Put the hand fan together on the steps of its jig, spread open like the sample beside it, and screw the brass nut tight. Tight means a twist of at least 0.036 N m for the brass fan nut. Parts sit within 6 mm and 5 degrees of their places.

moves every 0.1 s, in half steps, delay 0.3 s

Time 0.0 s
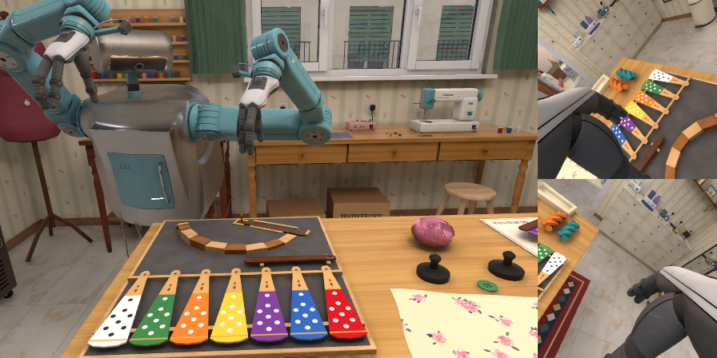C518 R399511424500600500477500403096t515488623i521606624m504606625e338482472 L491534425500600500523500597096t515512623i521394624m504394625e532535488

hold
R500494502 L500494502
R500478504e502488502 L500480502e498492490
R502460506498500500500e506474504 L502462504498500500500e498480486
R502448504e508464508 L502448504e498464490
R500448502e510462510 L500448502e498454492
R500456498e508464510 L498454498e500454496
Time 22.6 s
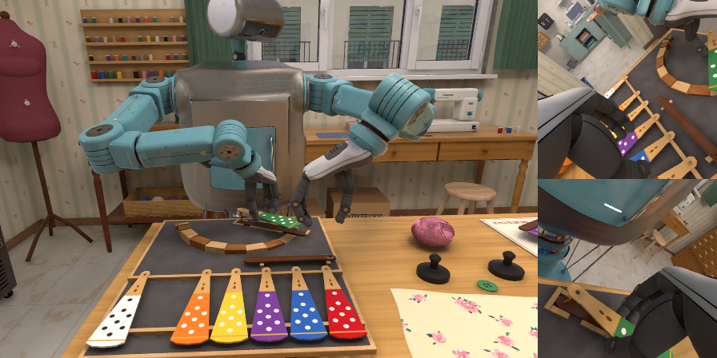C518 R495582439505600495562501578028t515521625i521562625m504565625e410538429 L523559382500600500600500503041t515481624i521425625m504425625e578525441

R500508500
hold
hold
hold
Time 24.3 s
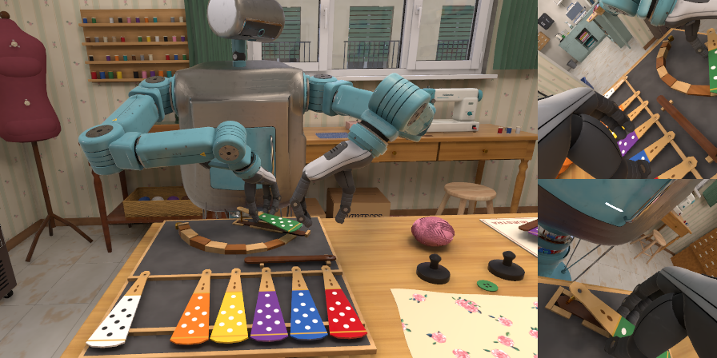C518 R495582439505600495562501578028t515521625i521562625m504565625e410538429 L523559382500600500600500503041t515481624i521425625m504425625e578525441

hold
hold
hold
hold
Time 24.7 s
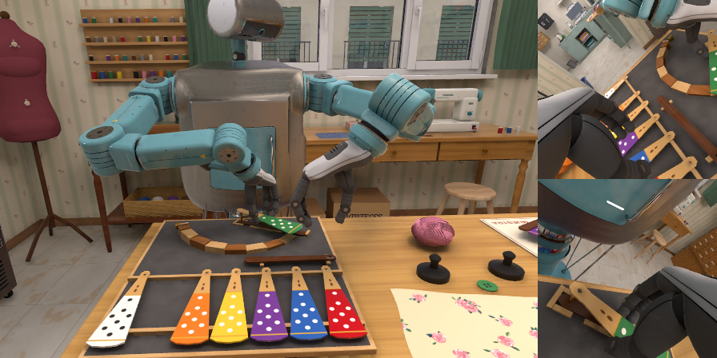C518 R495583439505600495562501578028t515521625i521562625m504565625e410539430 L523559382500600500600500503041t515481624i521425625m504425625e578525441

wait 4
R500494500
R500490500
R500492500
hold
R500502500
R500506500
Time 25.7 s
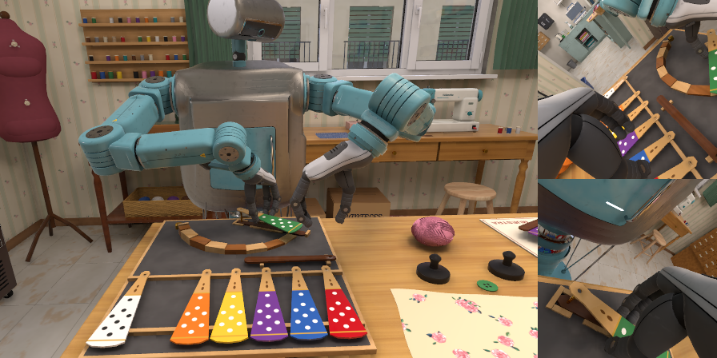C518 R495582439505600495562501578028t515521625i521562625m504565625e410538429 L523559382500600500600500503041t515481624i521425625m504425625e578525441

R500508500
R500506500
R500504500
hold
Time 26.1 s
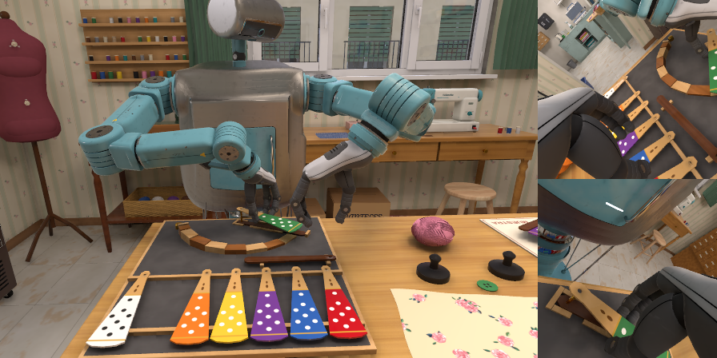C518 R495583439505600495562501578028t515521625i521562625m504565625e410539429 L523559382500600500600500503041t515481624i521425625m504425625e578525441

hold
hold
R502500498
R502498496
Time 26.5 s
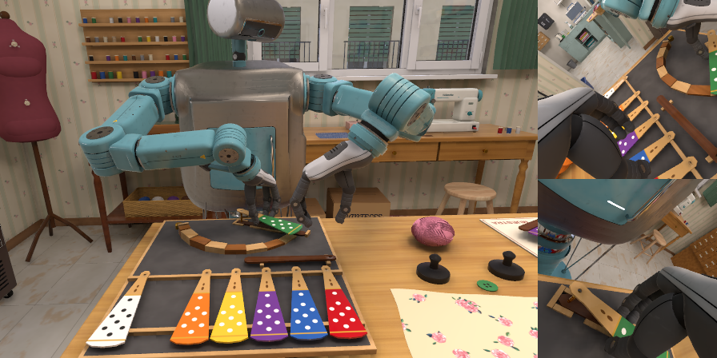C518 R495583439505600495562501578028t515521625i521562625m504565625e410539430 L523559382500600500600500503041t515481624i521425625m504425625e578525441

Re502492496
R500500500
R500504500
R500506500
R500506500
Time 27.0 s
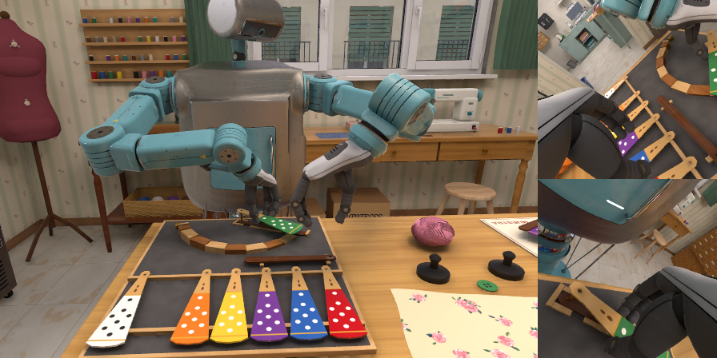C518 R495583439505600495562501578028t515521625i521562625m504565625e410538429 L523559382500600500600500503041t515481624i521425625m504425625e578525441

R500506500
R500504500
hold
hold
